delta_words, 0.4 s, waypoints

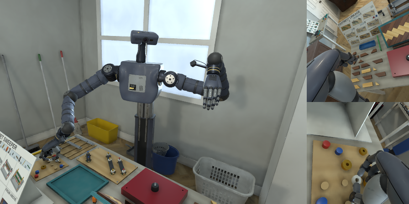R -565 687 907, 0 100 -1, -96 0 -30, 7, tips 18 31 106, 18 61 108, 7 44 64, -10 42 58, -22 42 52. L 264 248 811, 0 100 0, 27 0 96, 96, tips 15 12 123, 21 -106 124, 4 -106 125, -13 -107 122, -28 -104 102. Base. Camera 718, 2 30 95, 100 -6 0

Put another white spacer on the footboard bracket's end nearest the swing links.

R right 151 up 19 away 33 ccw 7 close 4t500502499i500496498m500499501r500500500l501499501 L right 0 B500500500
